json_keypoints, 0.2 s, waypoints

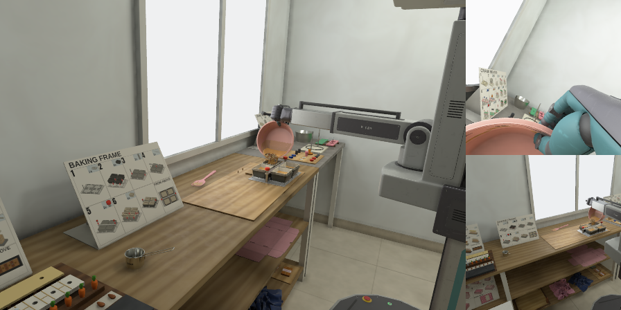R 825 -165 283, 37 -50 -78, 13 -80 58, 0, tips 15 45 121, 19 59 121, 4 61 121, -12 59 117, -28 63 108. Base. Camera -222 1418 570, 64 -72 -25, -74 -67 4
{"arm": {"points": [779.9, -104.6, 376.1, 823.4, -157.1, 276.8, 826.0, -173.1, 288.5], "thumb": [14.9, 45.4, 120.6], "index": [19.4, 58.8, 121.0], "middle": [3.9, 61.3, 121.4], "ring": [-12.4, 58.9, 116.8], "little": [-28.0, 62.9, 107.7]}, "base": [0.0, 0.0, 0.000]}

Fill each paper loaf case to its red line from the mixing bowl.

{"arm": {"points": [779.5, -100.3, 376.9, 823.5, -154.3, 278.7, 826.1, -170.2, 290.6], "thumb": [19.7, 70.2, 105.7], "index": [20.5, 44.8, 116.0], "middle": [4.3, 54.6, 118.6], "ring": [-11.6, 57.2, 115.8], "little": [-28.0, 62.8, 107.7]}, "base": [-0.2, -0.8, 0.000]}
